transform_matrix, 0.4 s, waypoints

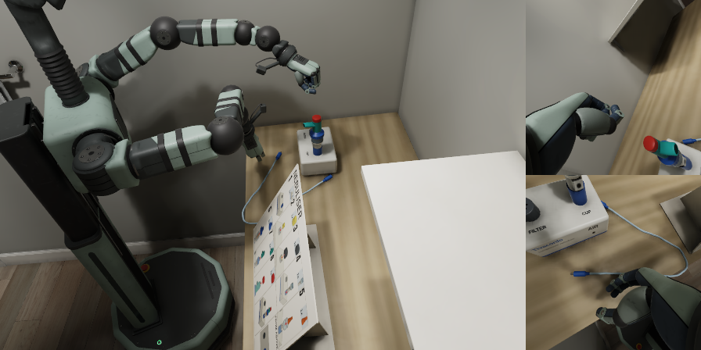R 507 -2 888, 21 66 -72, 6 -74 -67, 28, tips 12 19 105, 20 59 105, 5 59 105, -8 34 55. L 676 -104 1110, 17 -21 -96, -61 74 -27, 0, tips 29 -55 86, 17 -35 53, 4 -34 54, -8 -32 50. Base. Camera 252 -979 1755, 18 69 -70, 92 -37 -12
right matrix: 0.975 0.055 0.213 0.507 -0.103 -0.743 0.662 -0.002 0.195 -0.668 -0.719 0.888; gripper: 0.028; thumb: 0.012 0.019 0.105; index: 0.020 0.059 0.105; middle: 0.005 0.059 0.105; ring: -0.008 0.034 0.055
left matrix: -0.773 -0.611 0.169 0.676 -0.634 0.744 -0.210 -0.104 0.002 -0.270 -0.963 1.110; gripper: 0.000; thumb: 0.029 -0.055 0.086; index: 0.017 -0.035 0.053; middle: 0.004 -0.034 0.054; ring: -0.008 -0.032 0.050
base: 0.000 0.000 0.000

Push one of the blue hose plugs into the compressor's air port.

right matrix: 0.976 0.054 0.213 0.507 -0.104 -0.742 0.663 -0.001 0.194 -0.669 -0.718 0.888; index: 0.020 0.060 0.105
left matrix: -0.768 -0.618 0.170 0.678 -0.641 0.739 -0.209 -0.121 0.003 -0.270 -0.963 1.109
base: -0.002 0.020 -0.006
